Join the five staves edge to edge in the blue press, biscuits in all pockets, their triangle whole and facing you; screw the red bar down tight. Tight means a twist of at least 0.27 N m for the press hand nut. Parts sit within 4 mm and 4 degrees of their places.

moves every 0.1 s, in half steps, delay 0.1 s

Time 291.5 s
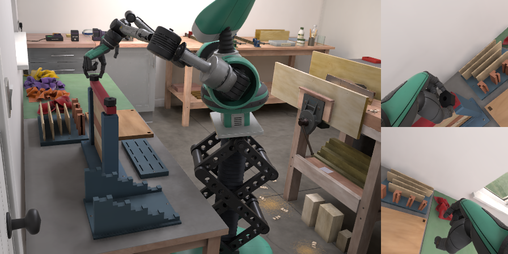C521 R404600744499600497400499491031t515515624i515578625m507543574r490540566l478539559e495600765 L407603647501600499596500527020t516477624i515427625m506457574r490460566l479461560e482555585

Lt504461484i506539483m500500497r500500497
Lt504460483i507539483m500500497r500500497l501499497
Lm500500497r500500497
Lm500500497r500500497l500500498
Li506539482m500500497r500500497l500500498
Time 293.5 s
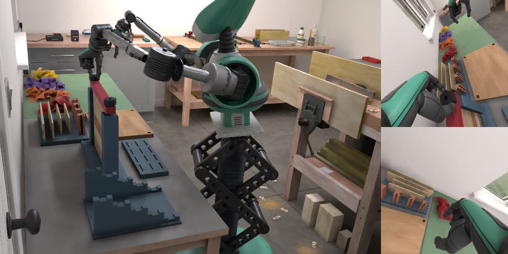C521 R404600744499600498400499491031t515515624i515578625m507543574r490540566l478539559e495600765 L407604647501600499563499422017t524474624i514430625m507455563r490457556l478459551e480570570

L503498505500526500500
L503496505500526500500
L503498505499526498500t488462483
L501500502500496500500
hold
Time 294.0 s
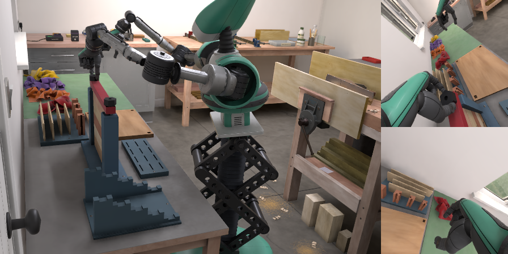C521 R404600744499600498400499491031t515515624i515578625m507543574r490540566l478539559e495600765 L407604647501600499546499411017t524474624i514430625m507455563r490457556l478459551e479573572

Lt487461483i507540481
hold
hold
L498500501500500500500t488462482i507541480
hold
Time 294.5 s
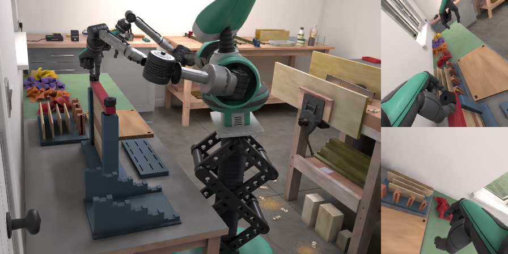C521 R404600744499600498400499491031t515515624i515578625m507543574r490540566l478539559e495600765 L407604647500600499553499415017t521475624i514430625m507455563r490457556l478459551e479572571

hold
hold
L497500499500482500500t492465486i506536485
L497500499500462500500t494485496i503516496
L499498498500466500500t501500500i499500500
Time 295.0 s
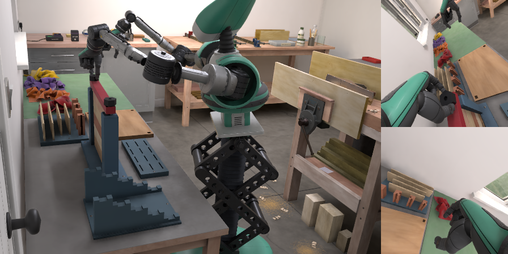C521 R404600744499600498400499491031t515515624i515578625m507543574r490540566l478539559e495600765 L407604647500600499557499418017t520475624i515430625m507455563r490457556l478459551e479572571

L497498499t502501500i499499500
L497496499i499498500
L500494500t502500500i500498500
L502480499t500503499i500495500m500500501
L502468499500498500500t497510499i500490500m500501505r500501502l501502503
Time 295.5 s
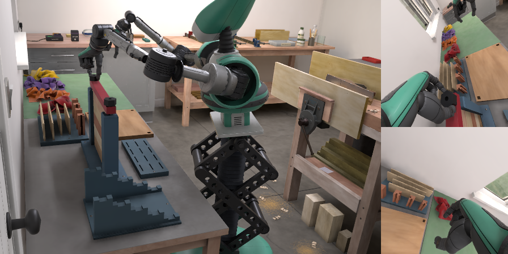C521 R403600744499600498400499491031t515515624i515578625m507543574r490540566l478539559e495600765 L407603647500600500569499427022t521479624i514428625m507455563r490457556l478459551e480570570

L504460494500494500500t495509500i500492500m500500506r500502506l500502505
L508460483500488500500t496505500i501497500m500500506r500501504l500501504
L512462468500480500500m500500506r500502506l500501505e522468477
L517466455500472500500t498499500i500501500m500501505r500501505e527466468
L519470447499464498500r500502503l501500503e533472461
